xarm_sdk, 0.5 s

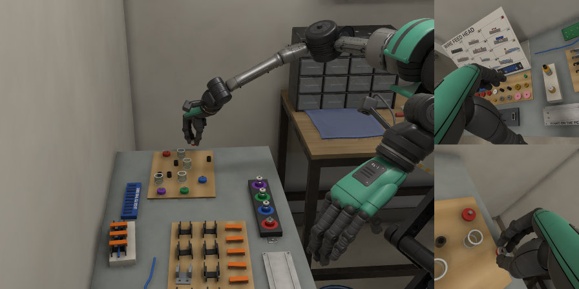R 433 -684 54, 1 0 -100, 23 -97 0, 8, tips 14 36 125, 24 60 126, 6 59 125, -10 40 61, -21 40 56. L 564 191 321, 0 0 -100, -100 0 0, 96, tips 15 12 123, 21 -106 124, 4 -106 125, -13 -107 122, -28 -104 102. Base. Camera 1029 693 827, -39 -79 -47, -90 44 0
right.set_servo_cartesian([433.2, -683.8, 54.0, 180.0, -0.4, 13.2])
right.set_gripper_position(75)
right.move_thumb(14.1, 35.8, 124.5)
right.move_index(24.2, 59.6, 125.8)
right.move_middle(6.5, 58.8, 124.9)
right.move_ring(-9.5, 40.2, 61.1)
right.move_little(-21.4, 40.0, 55.5)
left.set_servo_cartesian([564.5, 191.2, 321.4, 179.9, -0.1, -90.0])
left.set_gripper_position(850)
left.move_thumb(15.1, 12.0, 123.1)
left.move_index(21.1, -105.7, 124.2)
left.move_middle(4.0, -106.2, 125.3)
left.move_ring(-12.5, -106.9, 121.5)
left.move_little(-28.1, -104.4, 102.2)
base.move(0.0, 0.0, 0.0)

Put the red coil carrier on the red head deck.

right.set_servo_cartesian([430.4, -578.7, 86.4, 179.8, -1.2, 13.2])
right.set_gripper_position(0)
right.move_thumb(16.1, 43.8, 122.5)
right.move_index(23.2, 54.2, 124.1)
right.move_middle(6.5, 55.8, 123.9)
right.move_ring(-10.0, 41.7, 58.5)
right.move_little(-21.4, 40.9, 53.6)
left.set_servo_cartesian([564.4, 191.5, 321.4, 179.9, -0.1, -90.0])
base.move(0.1, -0.1, 0.0)
